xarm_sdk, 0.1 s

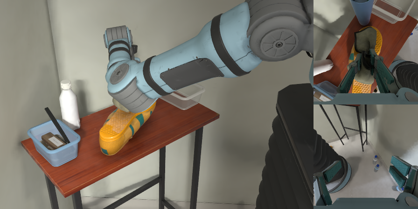R 420 -306 29, 26 73 -63, 93 -37 -4, 120. L 442 505 133, 40 -5 -92, -19 -98 -3, 20. Camera -495 345 660, 86 7 -51, 9 -100 0
right.set_servo_cartesian([420.1, -305.9, 28.6, -176.0, -50.9, 65.1])
right.set_gripper_position(850)
left.set_servo_cartesian([442.3, 505.2, 133.4, -178.0, -23.5, -12.0])
left.set_gripper_position(140)

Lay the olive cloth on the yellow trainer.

right.set_servo_cartesian([420.1, -305.8, 28.6, -176.1, -50.9, 65.1])
left.set_servo_cartesian([426.9, 510.9, 116.2, -178.0, -23.5, -13.5])
left.set_gripper_position(130)
